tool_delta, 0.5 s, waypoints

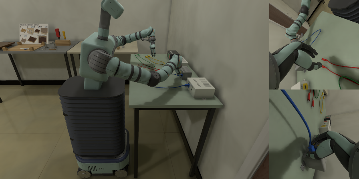R 362 505 1119, 50 87 5, -4 -4 100, 26, tips 13 21 105, 20 59 105, 6 59 106. L 161 402 1322, 10 99 2, -16 0 99, 26, tips 13 -20 104, 20 -59 105, 5 -59 105. Base. Camera 1343, 0 50 87, 100 0 0

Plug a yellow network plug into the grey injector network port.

R501504400500500500501t500499500i500500500m500500500 L500500500500500500501t500500500i500500500m500500500
